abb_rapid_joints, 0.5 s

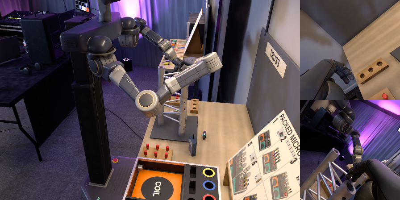R joints 29 73 -52 68 125 -105 -71, 446 -70 374, -21 41 -89, -48 75 46, 51, tips 15 13 124, 24 79 125, 6 80 125, -10 41 61, -22 40 55. L joints 88 90 -109 126 48 -49 55, 400 298 191, 0 0 -100, -100 -1 0, 40, tips 15 -19 124, 24 -75 125, 7 -74 125, -10 -40 66, -21 -39 60. Torso joints 608. Base. Camera 500 -1184 861, -18 85 -49, 98 20 -2
T_ROB_R: MoveAbsJ [29.2,72.8,-52.2,68.2,125.0,-104.8,-71.0], vmax, fine, tool0;
T_ROB_R: g_MoveTo 51.3;
T_ROB_R: Set_thumb [14.9,13.1,124.1];
T_ROB_R: Set_index [24.1,79.0,125.3];
T_ROB_R: Set_middle [5.8,79.8,125.2];
T_ROB_R: Set_ring [-9.8,41.1,60.6];
T_ROB_R: Set_little [-22.0,39.9,54.7];
T_ROB_L: MoveAbsJ [87.9,89.9,-109.2,125.6,47.7,-48.7,55.1], vmax, fine, tool0;
T_ROB_L: g_MoveTo 40.2;
T_ROB_L: Set_thumb [14.6,-19.3,124.4];
T_ROB_L: Set_index [23.5,-74.5,125.2];
T_ROB_L: Set_middle [6.5,-74.5,125.2];
T_ROB_L: Set_ring [-9.7,-40.4,65.9];
T_ROB_L: Set_little [-21.5,-39.1,59.7];
Set_torso [608.2];
Set_base [0.0,0.0,0.0];

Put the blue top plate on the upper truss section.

T_ROB_R: MoveAbsJ [33.9,78.5,-50.5,63.9,123.8,-107.8,-67.5], vmax, fine, tool0;
T_ROB_R: g_MoveTo 50.7;
T_ROB_R: Set_thumb [14.8,13.8,124.1];
T_ROB_R: Set_index [24.1,78.5,125.3];
T_ROB_R: Set_middle [5.8,79.8,125.3];
T_ROB_R: Set_ring [-9.8,41.7,64.5];
T_ROB_R: Set_little [-20.7,38.8,59.3];
T_ROB_L: MoveAbsJ [87.9,89.9,-109.2,125.6,47.6,-48.8,55.1], vmax, fine, tool0;
T_ROB_L: g_MoveTo 39.8;
T_ROB_L: Set_thumb [14.7,-19.4,124.4];
T_ROB_L: Set_index [23.5,-74.6,125.1];
T_ROB_L: Set_middle [6.5,-74.6,125.1];
T_ROB_L: Set_ring [-9.7,-40.4,66.0];
T_ROB_L: Set_little [-20.8,-39.0,59.3];
